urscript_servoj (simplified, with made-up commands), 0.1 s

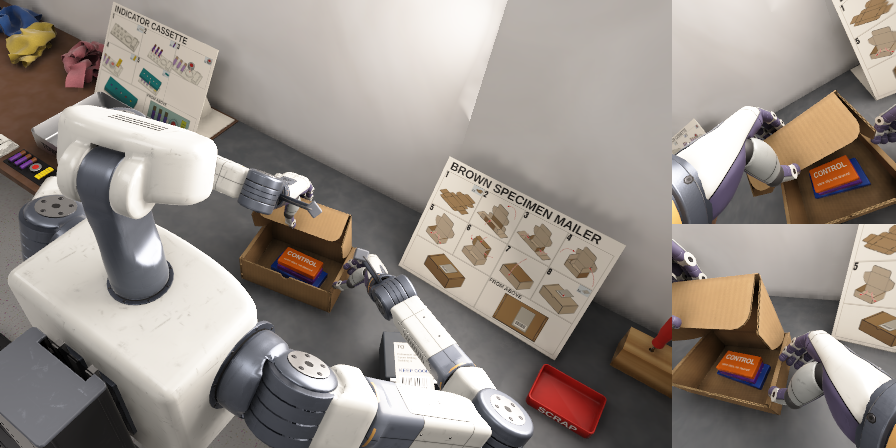R joints 51 45 -80 104 47 -28 77, 516 -32 88, -14 69 -71, 99 13 -7, 44, tips 16 17 125, 21 76 126, 4 76 125, -12 77 122, -28 79 109. L joints 74 37 -87 122 29 -95 93, 526 108 199, 17 3 -98, -97 -19 -17, 53, tips 16 -15 125, 21 -82 125, 4 -83 125, -12 -83 121, -27 -82 109. Torso joints 768. Base. Camera -203 -427 1134, 59 35 -73, 57 -82 6
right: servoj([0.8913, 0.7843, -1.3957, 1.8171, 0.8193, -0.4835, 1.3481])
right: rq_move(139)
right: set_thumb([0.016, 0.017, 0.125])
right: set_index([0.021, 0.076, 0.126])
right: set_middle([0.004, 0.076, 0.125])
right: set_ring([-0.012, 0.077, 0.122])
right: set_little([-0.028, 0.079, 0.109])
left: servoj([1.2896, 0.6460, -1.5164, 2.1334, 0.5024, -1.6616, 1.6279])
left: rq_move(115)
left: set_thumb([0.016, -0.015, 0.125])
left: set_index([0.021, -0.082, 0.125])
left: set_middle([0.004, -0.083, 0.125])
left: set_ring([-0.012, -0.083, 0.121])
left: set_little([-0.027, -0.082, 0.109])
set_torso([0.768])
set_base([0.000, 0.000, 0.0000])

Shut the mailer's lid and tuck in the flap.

right: servoj([0.8816, 0.7715, -1.4040, 1.7988, 0.8093, -0.4828, 1.3425])
right: rq_move(141)
right: set_thumb([0.006, 0.019, 0.124])
right: set_index([0.021, 0.078, 0.126])
right: set_middle([0.004, 0.077, 0.126])
right: set_ring([-0.012, 0.076, 0.122])
left: servoj([1.2357, 0.6259, -1.6212, 2.2141, 0.2537, -1.7419, 1.7241])
left: rq_move(154)
left: set_thumb([0.017, -0.047, 0.116])
left: set_index([0.020, -0.066, 0.123])
left: set_middle([0.004, -0.075, 0.124])
left: set_ring([-0.012, -0.079, 0.121])
left: set_little([-0.027, -0.080, 0.109])
set_torso([0.767])
